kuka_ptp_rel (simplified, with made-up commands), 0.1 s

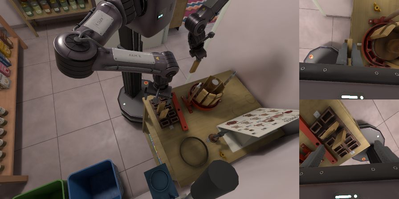R joints 109 69 -129 130 -69 -8 -150, 335 -271 966, 0 0 -100, -89 -45 0, 110. L joints 114 2 -125 121 -77 1 -98, 367 119 998, 23 39 -89, 87 -50 0, 8. Torso joints 823. Base. Camera 493 -602 1618, -26 41 -87, 78 62 6

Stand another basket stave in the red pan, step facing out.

L: GRIP(0.0)
SET_base({forward 0.7, left 1.3, turn_left 0.24})
